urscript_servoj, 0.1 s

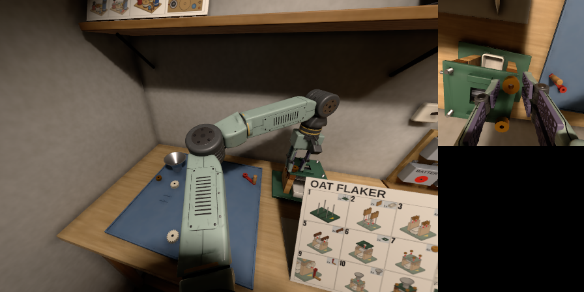R joints -12 107 79 86 73 102 108, 681 -293 169, 0 1 -100, 8 100 1, 36. Torso joints 601. Base. Camera 245 1 550, 83 1 -56, 1 -100 0
servoj([-0.2129, 1.8682, 1.3803, 1.4923, 1.2818, 1.7815, 1.8884])
rq_move(178)
set_torso([0.601])
set_base([0.000, 0.000, 0.0000])

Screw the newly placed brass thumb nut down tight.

servoj([-0.2193, 1.9041, 1.4171, 1.4887, 1.2419, 1.7473, 1.4050])
set_base([0.000, 0.000, 0.0001])
